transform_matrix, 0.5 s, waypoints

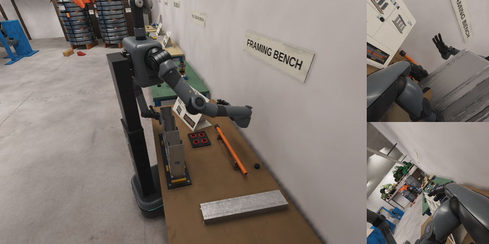R 426 -270 328, -65 76 -2, 76 65 1, 96, tips 17 -18 119, 30 111 121, 6 112 122, -19 112 118. L 142 -41 159, -27 -96 1, -96 27 -2, 83, tips 18 3 124, 28 -96 125, 6 -97 125, -17 -97 121. Base. Camera -285 -1155 984, 37 73 -57, 88 -47 -3
right matrix: -0.022 0.760 -0.650 0.426 0.010 0.650 0.760 -0.270 1.000 0.010 -0.022 0.328; gripper: 0.096; thumb: 0.017 -0.018 0.119; index: 0.030 0.111 0.121; middle: 0.006 0.112 0.122; ring: -0.019 0.112 0.118
left matrix: -0.015 -0.963 -0.268 0.142 0.018 0.268 -0.963 -0.041 1.000 -0.019 0.013 0.159; gripper: 0.083; thumb: 0.018 0.003 0.124; index: 0.028 -0.096 0.125; middle: 0.006 -0.097 0.125; ring: -0.017 -0.097 0.121
base: 0.000 0.000 0.000

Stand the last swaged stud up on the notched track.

right matrix: -0.022 0.760 -0.650 0.426 0.010 0.650 0.760 -0.271 1.000 0.010 -0.022 0.328; index: 0.029 0.111 0.121; ring: -0.018 0.112 0.118
left matrix: -0.008 -0.963 -0.269 0.141 0.008 0.269 -0.963 -0.040 1.000 -0.010 0.006 0.156; gripper: 0.091; thumb: 0.018 0.008 0.123; index: 0.028 -0.101 0.125; middle: 0.006 -0.103 0.125; ring: -0.018 -0.102 0.121
